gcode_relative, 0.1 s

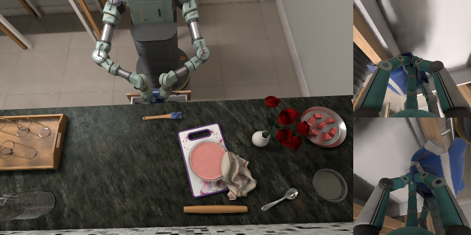R 539 -61 594, 9 14 -99, -50 86 7, 4, tips 0 -7 146, 9 6 146, -10 7 147. L 540 42 593, 9 -14 -99, 97 24 5, 3, tips 0 6 147, 8 -7 146, -9 -6 148. Base. Camera 1186 154 1899, -36 -2 -93, 4 100 -4

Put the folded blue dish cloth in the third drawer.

T1 G91 G1 X13.9 Y-0.2 Z-10.1 A0.0 B-1.2 C0.0 S29.5
T2 G91 G1 X14.0 Y0.0 Z-10.1 A0.1 B-1.4 C0.0 S31.7
